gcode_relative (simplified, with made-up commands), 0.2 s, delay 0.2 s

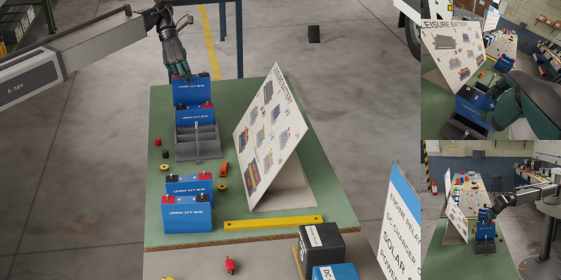R 807 108 208, 25 -12 -96, -39 -92 1, 26, tips 15 25 122, 23 66 123, 5 66 123, -8 28 65, -17 31 57. Base. Camera 160 -1337 949, 38 76 -54, 88 -47 -5

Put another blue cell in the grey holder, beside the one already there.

G91 G1 X0.5 Y0.4 Z-7.0 A0.0 B0.0 C0.0 S11.3
